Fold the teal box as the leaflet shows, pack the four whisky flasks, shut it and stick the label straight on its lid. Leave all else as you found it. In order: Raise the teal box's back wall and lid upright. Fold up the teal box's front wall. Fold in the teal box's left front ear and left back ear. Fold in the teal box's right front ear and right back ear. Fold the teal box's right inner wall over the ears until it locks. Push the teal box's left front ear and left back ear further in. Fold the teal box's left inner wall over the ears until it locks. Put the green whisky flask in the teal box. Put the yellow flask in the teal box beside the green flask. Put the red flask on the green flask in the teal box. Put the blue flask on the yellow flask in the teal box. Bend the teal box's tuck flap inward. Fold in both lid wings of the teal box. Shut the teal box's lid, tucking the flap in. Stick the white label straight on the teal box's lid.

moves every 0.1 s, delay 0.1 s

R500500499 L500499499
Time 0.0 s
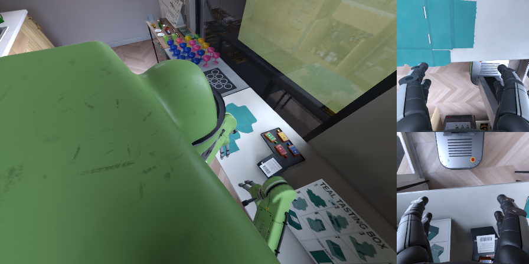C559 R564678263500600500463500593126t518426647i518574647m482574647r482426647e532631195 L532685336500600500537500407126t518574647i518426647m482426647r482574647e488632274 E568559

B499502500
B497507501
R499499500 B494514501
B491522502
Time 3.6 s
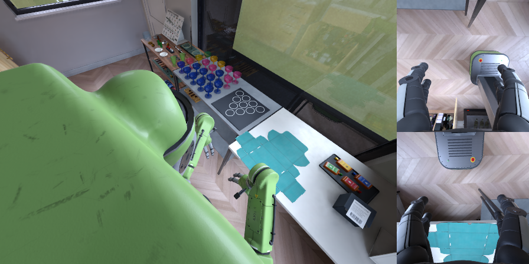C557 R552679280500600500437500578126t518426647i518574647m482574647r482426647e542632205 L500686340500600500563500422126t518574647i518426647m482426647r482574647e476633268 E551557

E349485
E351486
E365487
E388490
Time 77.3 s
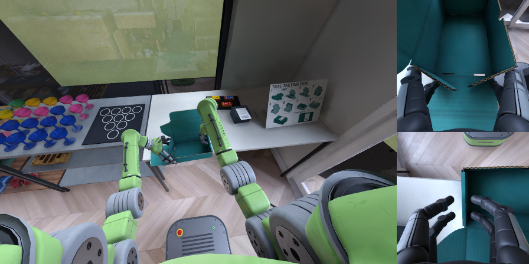C552 R517659362511599502402511482031t518476646i518523646m482523646r482476647e534615289 L460676351567573514519502402126t519585642i518414642m482446648r482566646e440625269 E493552

Rt500505500i500496500m500495500r500505500
R501503501i500495500r500505500
Rt500505500i500495500m500495500r500505500
R500503501t500505500i500495500m500495500r500505500
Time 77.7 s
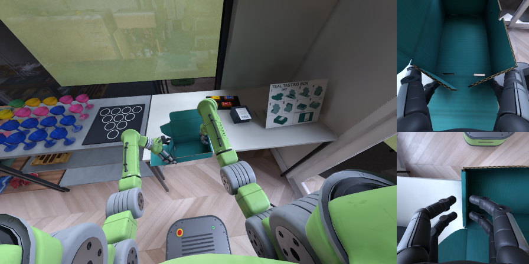C552 R517660362511599502402511482022t518481646i518519646m482519646r482481647e534615290 L460676351567573514519502402126t519585642i518414642m482446648r482566646e440625269 E493552

Ri500495500m500495500r500505500
R500502501t500505500i500495500m500495500r500505500
R501502502t500505500i500495500m500495500r500505500
R501503501i500495500m500495500r500505500
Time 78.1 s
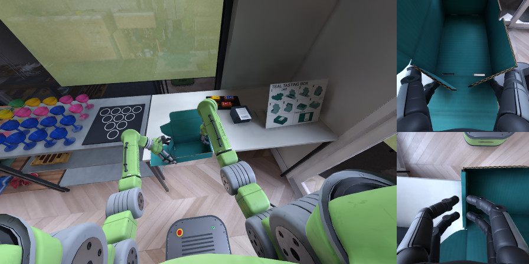C552 R517661362511599502402511482011t518487646i518514646m482514647r482486647e534615289 L460676351567573514519502402126t519585642i518414642m482446648r482566646e440625269 E493552

R500503501t500505500i500495500m500495500r500505500
R500503501t500504500i500495500m500495500r500505500
R500504501t500505500i500495500m500495500r500505500
R501507501t500504500i500495500m500495500r500505500
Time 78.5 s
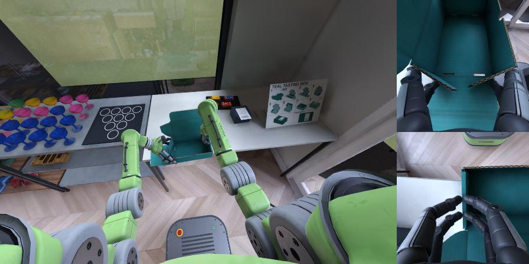C552 R517662362511599502402511482000t518492646i518508647m482508647r482492647e534616289 L460676351567573514519502402126t519585642i518414642m482446648r482566646e440625269 E493552

R501510501t500508496i500488494m500488494r500513494
R501515501t500513494i500482491m500482491r500519490
R502519501t500506497i500492497m500492497r500509496
R503522501t500509496i500488496m500488495r500513494
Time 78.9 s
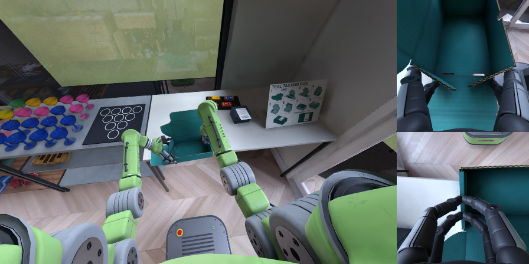C552 R517663363510599503402511482000t518494646i518505645m482505645r482494646e534617290 L461676352567573514519501402126t519583643i518414642m482445648r482565647e440625271 E493552

R503526500t500521488i500471484m500471483r500530482 Lr500502500
R503526500t500532478i500459468m500458467r500543466 Lr500503500
Rt500533477i500458466m500457465r500544464 Li500504502r500504500
Lr500505500
Li500504503r500506500
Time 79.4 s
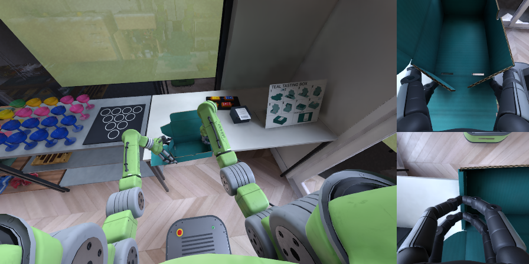C551 R517663364510599505402511482000t518495646i518505644m482505645r482494645e534618291 L461676353566573514519501402126t519582644i518415642m482444648r482565647e440625272 E493552

R503524500t500531478i500458468m500458466r500544465 Li500504502r500506499
R503512500t500518488i500472482m500472481r500530480
R502499500t500490499i500505499m500505498r500497498e501499499 Li500510505r500500499
R494489502500500502500t500469501i500530502m500530501r500471501e498496500 Lr500499499
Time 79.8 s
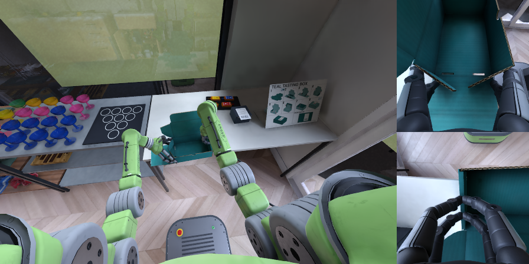C551 R517663363510599504402511482000t518495646i518505645m482505645r482494645e534617291 L461676353566573514519502402126t519583644i518416643m482446648r482567647e440625271 E493552

R482482505504500504500i500533502m500533502r500468501e495494500 Lr500496499
R467487507507500507500t500477501e492499501 Lr500492501e501501500
R457497508509499508500r500487500 Lr500488502
R463513508507499507500 Lr500486504
